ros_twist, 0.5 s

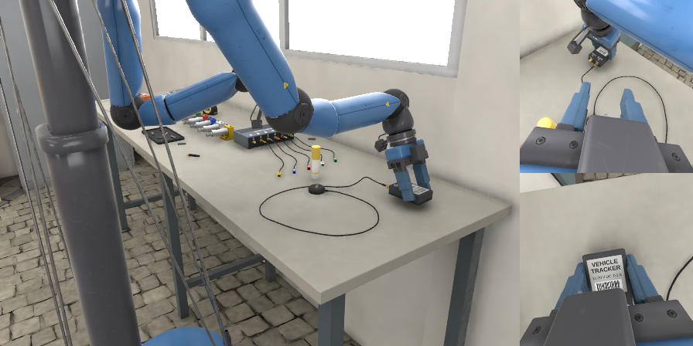R 597 -272 35, 4 -40 -92, -100 -9 -1, 54. L 442 -64 188, 50 -71 -50, -82 -58 0, 45. Base. Camera -197 -911 477, 45 81 -37, 86 -50 -4

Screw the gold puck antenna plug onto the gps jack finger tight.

right_twist: {linear: {x: 0.001, y: 0.000, z: -0.032}, angular: {x: 0.00, y: 0.00, z: 0.00}}
right_gripper: {position: 0.045}
left_twist: {linear: {x: 0.001, y: 0.000, z: 0.001}, angular: {x: 0.00, y: 0.00, z: 0.00}}
left_gripper: {position: 0.045}
cmd_vel: {linear: {x: 0.000, y: 0.000}, angular: {z: 0.000}}
